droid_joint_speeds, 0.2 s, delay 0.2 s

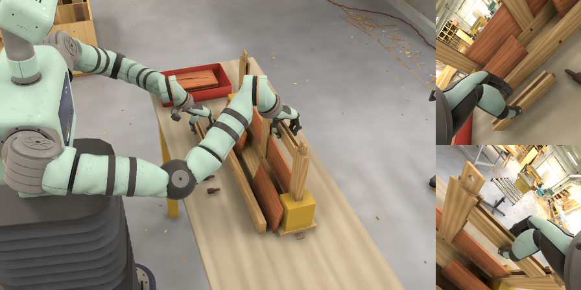R joints 74 17 -31 65 63 -99 62, 647 -37 234, 1 3 -100, 99 17 1, 15, tips 12 26 104, 17 53 105, 3 53 105. L joints 29 48 -38 121 53 -104 97, 447 217 59, 0 0 -100, -99 -16 0, 33, tips 13 -17 104, 17 -62 106, 4 -62 105. Torso joints 307. Base. Camera 335 -989 1075, 10 74 -67, 99 -14 0

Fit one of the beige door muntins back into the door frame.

[-0.17, -0.03, -0.09, -0.02, -0.18, 0.24, -0.06, 1.00, 0.011, -0.032, 0.013, 0.003, 0.012, 0.005, -0.001, 0.011, 0.003, -0.01, 0.00, 0.00, 0.01, 0.00, 0.00, 0.00, 0.59, 0.000, 0.000, 0.000, 0.000, 0.000, 0.000, 0.000, 0.000, 0.000, 0.000, 0.000, 0.000, 0.00]
